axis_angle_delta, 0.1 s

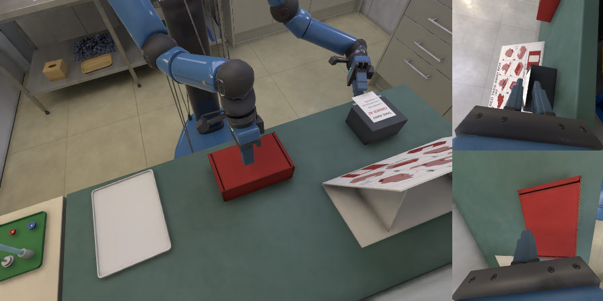R 615 -9 968, 25 0 -97, -97 1 -25, 0. L 469 445 896, 86 -51 0, 0 0 -100, 22. Base. Camera 931 -119 1514, -55 10 -83, 32 94 -10

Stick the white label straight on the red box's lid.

right position: 0.0 0.0 0.0
left position: 1.2 0.0 0.0; rotation: 0.64 0.23 0.73 0.1
base: 0.0 0.0 0.0
